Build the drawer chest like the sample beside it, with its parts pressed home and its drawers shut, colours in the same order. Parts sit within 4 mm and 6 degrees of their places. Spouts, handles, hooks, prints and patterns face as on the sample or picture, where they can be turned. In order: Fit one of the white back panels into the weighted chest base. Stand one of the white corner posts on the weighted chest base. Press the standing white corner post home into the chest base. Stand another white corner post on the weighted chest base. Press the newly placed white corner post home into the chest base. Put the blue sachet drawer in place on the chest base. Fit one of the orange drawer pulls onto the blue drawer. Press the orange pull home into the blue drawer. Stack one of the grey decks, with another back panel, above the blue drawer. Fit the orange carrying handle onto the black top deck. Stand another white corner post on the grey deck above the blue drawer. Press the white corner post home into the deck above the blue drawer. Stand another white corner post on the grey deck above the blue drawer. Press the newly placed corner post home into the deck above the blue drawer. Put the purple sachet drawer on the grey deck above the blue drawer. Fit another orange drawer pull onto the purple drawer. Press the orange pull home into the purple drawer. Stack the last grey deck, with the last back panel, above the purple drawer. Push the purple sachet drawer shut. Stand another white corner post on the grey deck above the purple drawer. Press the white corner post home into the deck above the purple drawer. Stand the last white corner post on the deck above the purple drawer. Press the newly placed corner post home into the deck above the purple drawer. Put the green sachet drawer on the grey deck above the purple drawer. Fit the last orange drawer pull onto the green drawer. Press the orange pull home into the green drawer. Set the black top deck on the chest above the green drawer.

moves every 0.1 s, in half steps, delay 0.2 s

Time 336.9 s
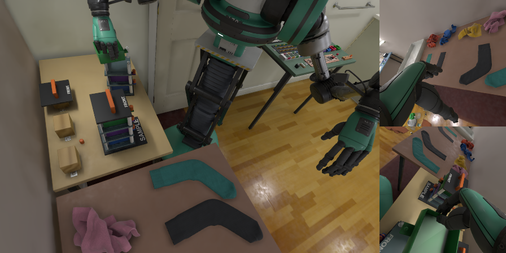C553 R448631429502599510528509405000t515540625i524552626m507554625r490542556l478542551e475608518 L618608319500600500547500588096t515512623i521394624m504394626r487393622l472396602e661613396

R503544537501512499500
R500542511503504500500
R500528500
R499510499
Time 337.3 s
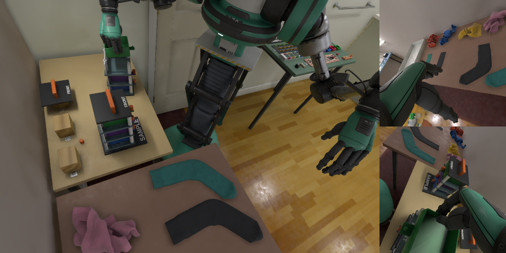C553 R449639441504599510515509402000t515540625i524552626m507554625r490542556l478542551e487611524 L618608319500600500547500588096t515512623i521394624m504394626r487393622l472396602e661613396

hold
hold
R501498501504502504500
R503498500507504507500
